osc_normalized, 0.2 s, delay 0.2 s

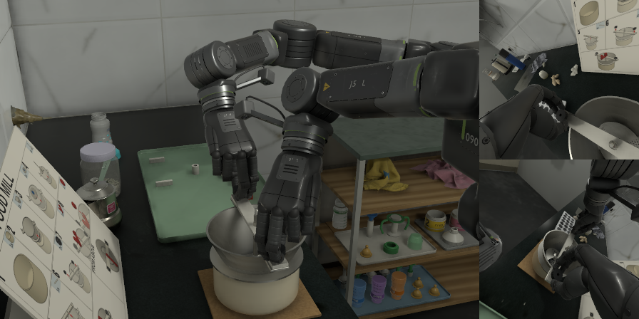R 522 -78 156, 0 -1 -100, -10 100 -1, 19, tips 15 31 124, 24 64 126, 6 65 126, -10 43 56, -22 42 51. L 519 118 157, 0 0 -100, -61 -79 0, 19, tips 16 -31 124, 23 -65 125, 6 -65 124, -9 -40 58, -21 -40 53. Base. Camera 739 738 589, -23 -88 -41, -97 26 -1

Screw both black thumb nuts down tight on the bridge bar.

[-0.002, -0.004, 0.003, -0.007, 0.004, -0.460, 0.93, 0.000, 0.006, 0.000, -0.006, -0.006, -0.006, 0.000, 0.000, 0.000, 0.000, 0.000, 0.000, 0.000, 0.000, 0.000, -0.001, -0.005, -0.001, -0.013, -0.006, -0.454, 0.91, 0.000, 0.000, 0.000, 0.000, 0.000, 0.000, 0.000, 0.000, 0.000, -0.006, -0.004, -0.004, 0.000, 0.000, 0.000, 0.000, 0.000, 0.000]
